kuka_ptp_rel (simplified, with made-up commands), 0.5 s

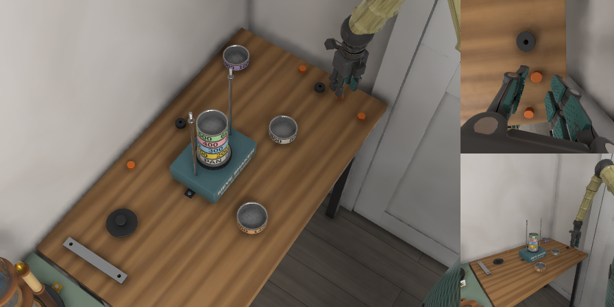R joints 144 36 -38 110 -5 -21 -4, 469 -698 62, 0 -1 -100, -65 -76 1, 38. Torso joints 608. Camera 444 425 1458, 16 -49 -86, -95 -32 0

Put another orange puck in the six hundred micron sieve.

PTP_REL {A1 -2.94, A2 1.67, A3 1.65, A4 -0.87, A5 0.01, A6 1.95, A7 0.02}
GRIP(35.4)
